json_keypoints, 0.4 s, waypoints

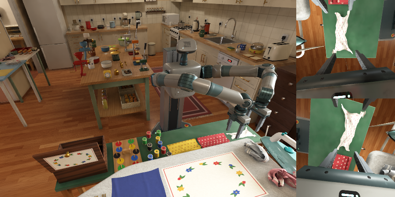R 636 92 847, 0 0 -100, 100 4 0, 70. L 620 261 847, 1 -5 -100, -100 -9 0, 80. Base. Camera 1226 -654 1633, -81 23 -54, 29 96 -3
{"right": {"points": [636.1, 91.9, 966.6, 590.9, 90.6, 846.6, 681.1, 94.3, 846.6]}, "left": {"points": [618.7, 266.4, 966.7, 569.7, 256.6, 846.6, 669.7, 265.4, 847.0]}, "base": [0.0, 0.0, 0.000]}

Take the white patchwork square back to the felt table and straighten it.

{"right": {"points": [650.1, 101.2, 970.6, 602.6, 86.3, 850.4, 697.8, 117.8, 850.7]}, "left": {"points": [594.7, 263.0, 970.7, 551.5, 226.0, 851.7, 654.0, 263.9, 852.9]}, "base": [0.1, 0.1, 0.000]}
